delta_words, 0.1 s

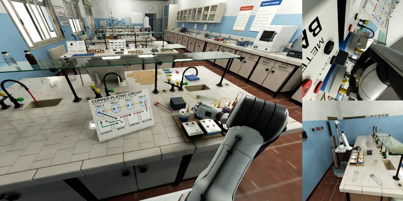R 390 577 704, 15 30 94, -99 -2 16, 0, tips 22 53 154, 26 80 157, 9 64 89, -15 61 80, -32 60 72. Base. Camera 1599, 0 59 81, 100 0 0

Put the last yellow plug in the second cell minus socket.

R up 20 tipaway 0 open 2t500498500i499504500m500500501r500500501l500499501 B500500500
